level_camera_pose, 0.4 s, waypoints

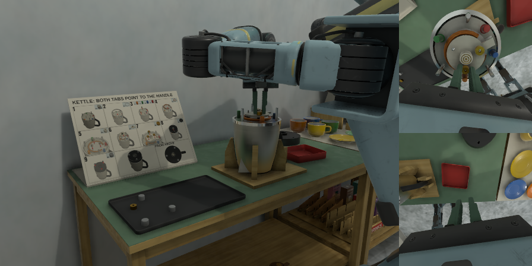R 468 99 1238, 1 100 -1, 71 0 71, 16. L 196 168 1018, 1 100 -1, 100 -2 -10, 16. Base. Camera 395, 0 23 97, 100 0 0
R617525559501600499571500571016 L549542505501600499600498490016 B500500500

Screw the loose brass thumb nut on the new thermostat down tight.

L549542505501600499590499457031
